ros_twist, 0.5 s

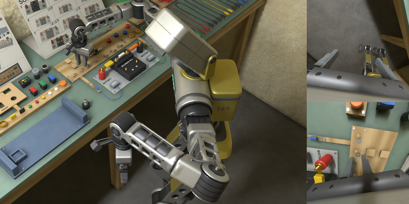R 486 -357 909, 0 1 -100, 91 -41 0, 22. L 293 312 1115, 0 0 -100, 0 -100 0, 110. Base. Camera 278 1031 2279, -6 -64 -76, -100 5 4

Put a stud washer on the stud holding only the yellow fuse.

right_twist: {linear: {x: 0.002, y: 0.000, z: -0.055}, angular: {x: 0.00, y: 0.00, z: 0.00}}
right_gripper: {position: 0.022}
left_twist: {linear: {x: 0.000, y: 0.000, z: 0.000}, angular: {x: 0.00, y: 0.00, z: 0.00}}
left_gripper: {position: 0.110}
cmd_vel: {linear: {x: 0.000, y: 0.000}, angular: {z: 0.000}}
